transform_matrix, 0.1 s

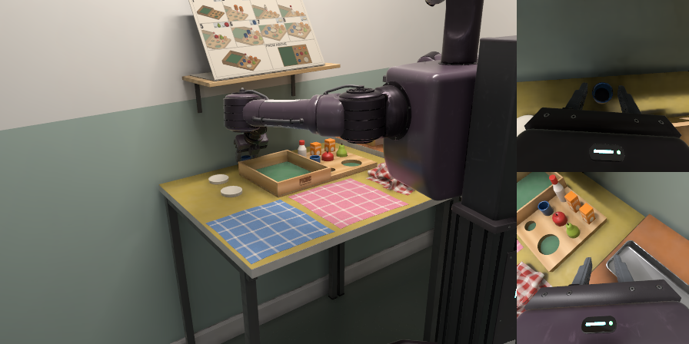R 657 -202 117, 32 56 -76, 87 -49 1, 41. L 740 299 41, 65 5 -76, 7 -100 -1, 55. Base. Camera -700 697 539, 89 -28 -35, -31 -95 -6
right matrix: 0.369 0.873 0.318 0.657 0.669 -0.487 0.561 -0.202 0.645 0.005 -0.764 0.117; gripper: 0.041
left matrix: 0.754 0.069 0.653 0.740 0.047 -0.998 0.051 0.299 0.655 -0.008 -0.756 0.041; gripper: 0.055
base: 0.000 0.000 0.000

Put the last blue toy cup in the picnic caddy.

right matrix: 0.370 0.873 0.317 0.657 0.668 -0.487 0.562 -0.201 0.645 0.004 -0.764 0.117
left matrix: 0.753 0.069 0.654 0.740 0.047 -0.998 0.051 0.298 0.656 -0.008 -0.754 0.041; gripper: 0.044
